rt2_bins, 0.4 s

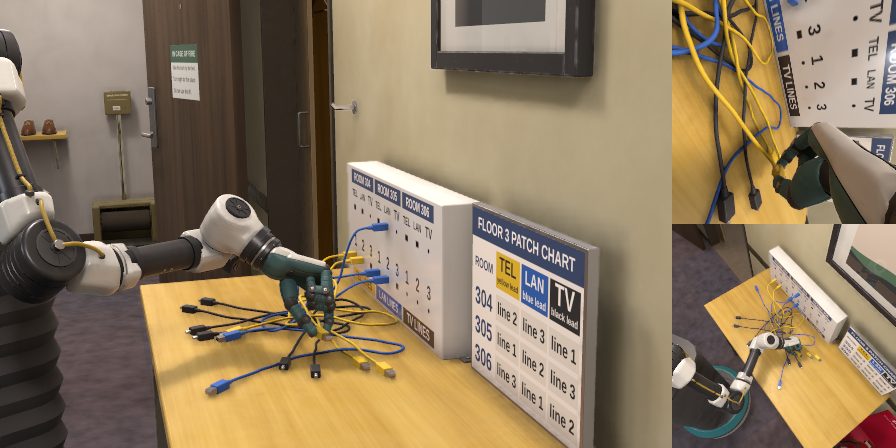R 362 -534 58, -21 -58 -78, 94 -34 0, 1, tips 13 36 123, 17 59 125, 7 45 63, -10 43 56, -22 42 51. Base. Camera -588 -1554 496, 68 70 -19, 71 -70 -2

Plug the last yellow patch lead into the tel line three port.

0 141 167 136 128 127 179 255 129 128 129 128 128 128 128 128 128 128 128 128 128 128 128 128 128 128
